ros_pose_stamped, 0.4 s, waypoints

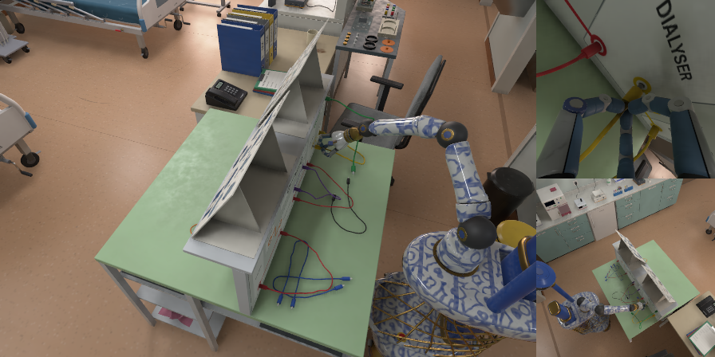R 656 -368 100, 69 -6 -72, 29 -89 35, 6, tips 0 -10 133, 11 7 130, -9 6 134. Base. Camera 524 792 1185, 21 -62 -75, -95 -32 0
pose: {position: {x: 0.6565, y: -0.3676, z: 0.1003}, orientation: {x: 0.904, y: 0.205, z: 0.359, w: 0.114}}
gripper: {position: 0.0063}
thumb: {thumb_x: 0.0000, thumb_y: -0.0104, thumb_z: 0.1328}
index: {index_x: 0.0107, index_y: 0.0065, index_z: 0.1296}
middle: {middle_x: -0.0086, middle_y: 0.0060, middle_z: 0.1336}
base: {forward: 0.0000, left: 0.0000, turn_left: 0.000}

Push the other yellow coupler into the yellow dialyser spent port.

pose: {position: {x: 0.6618, y: -0.3677, z: 0.1003}, orientation: {x: 0.900, y: 0.205, z: 0.367, w: 0.118}}
gripper: {position: 0.0000}
thumb: {thumb_x: 0.0000, thumb_y: -0.0073, thumb_z: 0.1302}
index: {index_x: 0.0106, index_y: 0.0066, index_z: 0.1297}
middle: {middle_x: -0.0031, middle_y: 0.0016, middle_z: 0.1290}
base: {forward: -0.0001, left: 0.0000, turn_left: 0.000}
